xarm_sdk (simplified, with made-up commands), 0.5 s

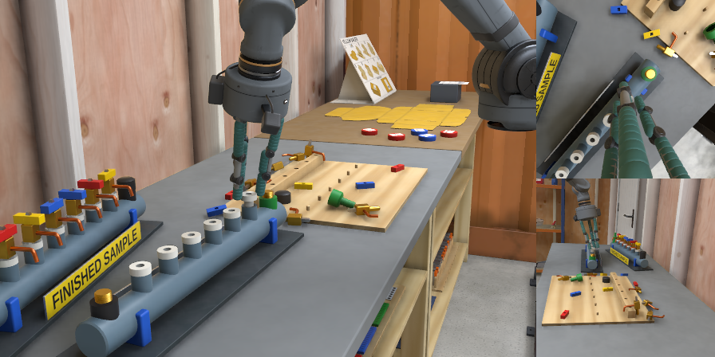R 610 168 116, 23 -19 -95, -16 -97 15, 31. Base. Camera 179 1049 397, 39 -88 -27, -92 -40 -2
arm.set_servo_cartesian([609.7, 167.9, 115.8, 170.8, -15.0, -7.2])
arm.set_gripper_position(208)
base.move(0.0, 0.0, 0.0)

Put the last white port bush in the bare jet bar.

arm.set_servo_cartesian([609.8, 166.8, 109.6, 170.8, -15.0, -7.2])
arm.set_gripper_position(0)
